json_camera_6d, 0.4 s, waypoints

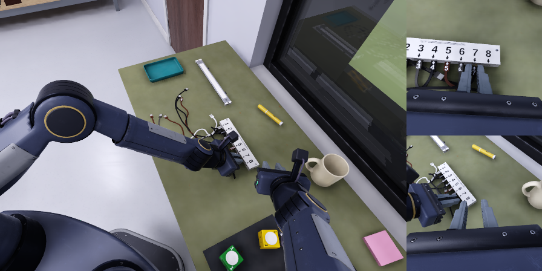R 187 85 599, 7 -26 96, 99 12 -4, 24. L 119 82 761, 62 14 77, 43 77 -48, 9. Camera 702, 3 -54 -84
{"right": {"position": [0.187, 0.085, 0.599], "rotation": [0.107, -0.959, -0.263, 0.992, 0.122, -0.040], "gripper": 0.024}, "left": {"position": [0.119, 0.082, 0.761], "rotation": [0.661, -0.625, -0.415, 0.427, 0.768, -0.477], "gripper": 0.009}}

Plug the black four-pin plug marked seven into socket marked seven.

{"right": {"position": [0.187, 0.086, 0.599], "rotation": [0.108, -0.959, -0.263, 0.992, 0.122, -0.039], "gripper": 0.024}, "left": {"position": [0.124, 0.080, 0.762], "rotation": [0.658, -0.626, -0.419, 0.426, 0.768, -0.479], "gripper": 0.000}}
